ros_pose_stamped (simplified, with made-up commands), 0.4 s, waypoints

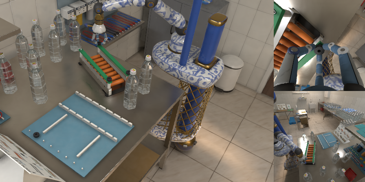R 477 405 135, 0 1 -100, -11 -99 -1, 25, tips 0 -21 146, 17 9 146, -18 10 146. Base. Camera -660 1675 1200, 40 -64 -66, -80 -59 9
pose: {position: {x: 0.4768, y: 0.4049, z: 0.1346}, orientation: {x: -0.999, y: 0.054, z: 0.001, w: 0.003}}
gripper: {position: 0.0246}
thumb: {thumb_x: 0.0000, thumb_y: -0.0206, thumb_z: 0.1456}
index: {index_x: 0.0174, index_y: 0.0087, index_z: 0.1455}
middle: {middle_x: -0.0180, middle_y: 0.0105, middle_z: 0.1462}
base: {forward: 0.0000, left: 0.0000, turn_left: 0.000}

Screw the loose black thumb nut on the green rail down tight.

pose: {position: {x: 0.4769, y: 0.4048, z: 0.1356}, orientation: {x: -0.998, y: -0.063, z: -0.003, w: 0.000}}
gripper: {position: 0.0300}
thumb: {thumb_x: 0.0000, thumb_y: -0.0239, thumb_z: 0.1452}
index: {index_x: 0.0198, index_y: 0.0108, index_z: 0.1452}
middle: {middle_x: -0.0208, middle_y: 0.0118, middle_z: 0.1461}
